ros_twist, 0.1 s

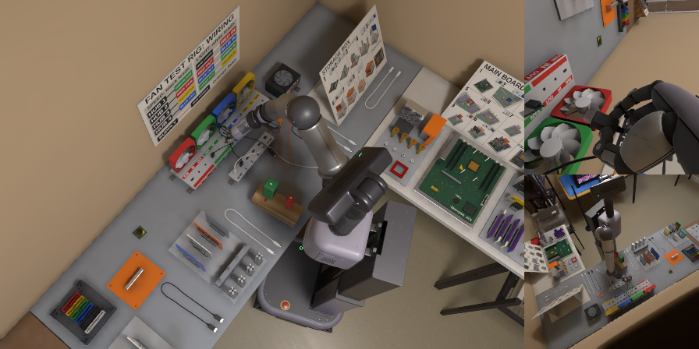R 479 -292 1018, 57 -21 -80, 39 92 4, 3, tips 15 32 90, 15 55 92, 5 38 52, -8 37 46. Base. Camera 221 376 2443, 7 -36 -93, -95 -30 5

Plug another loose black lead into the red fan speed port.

twist: {linear: {x: 0.152, y: 0.176, z: -0.135}, angular: {x: -0.15, y: -0.44, z: 0.00}}
gripper: {position: 0.000}
thumb: {thumb_x: 0.000, thumb_y: 0.000, thumb_z: 0.000}
index: {index_x: 0.000, index_y: 0.000, index_z: 0.000}
middle: {middle_x: 0.000, middle_y: 0.000, middle_z: 0.000}
ring: {ring_x: 0.000, ring_y: 0.000, ring_z: 0.000}
cmd_vel: {linear: {x: 0.000, y: 0.000}, angular: {z: 0.00}}
